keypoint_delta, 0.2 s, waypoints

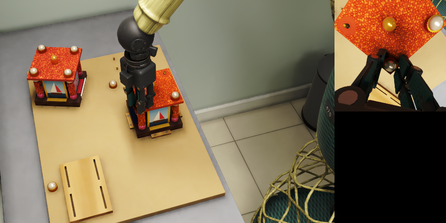R -71 917 819, 0 100 0, 70 0 -72, 28. Camera 1077, 0 76 65, 100 0 0

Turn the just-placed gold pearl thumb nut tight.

R500501501480500483520500518
